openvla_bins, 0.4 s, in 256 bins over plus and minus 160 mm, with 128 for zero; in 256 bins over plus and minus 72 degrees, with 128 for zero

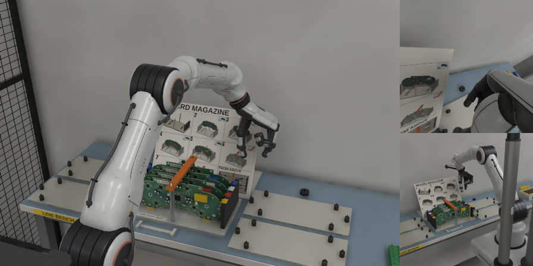R 182 64 1502, -7 92 38, 97 -2 23, 32, tips 22 28 177, 22 101 178, 9 62 105, -14 57 94, -30 55 85. Base. Camera 920, -1 -89 -45

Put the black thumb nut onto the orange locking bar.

199 139 144 130 107 117 47 128 130 127 128 125 127 128 128 127 128 128 127 129 128 127 128 128 128
